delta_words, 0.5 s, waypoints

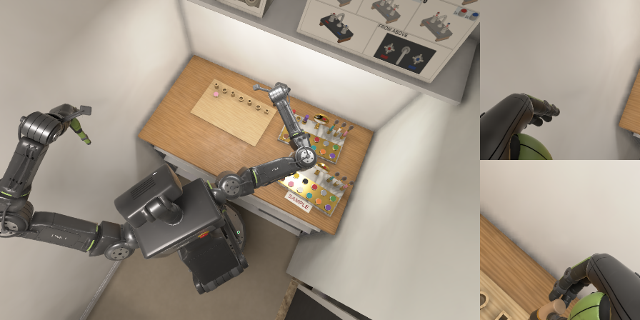R 177 1142 718, 0 100 1, 35 0 94, 10, tips 15 35 124, 23 60 125, 6 60 125, -10 41 58, -21 41 52. L -522 769 377, 0 100 0, 47 0 -88, 96, tips 15 12 123, 21 -106 124, 4 -106 125, -13 -107 122, -28 -104 102. Base. Camera 1304, 0 95 32, 100 0 0

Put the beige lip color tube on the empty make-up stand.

R right 110 up 30 near 40 cw 3 close 10t501517494i499491497m501491496r499501499l500501498 L right 0 tipaway 0 B500500500
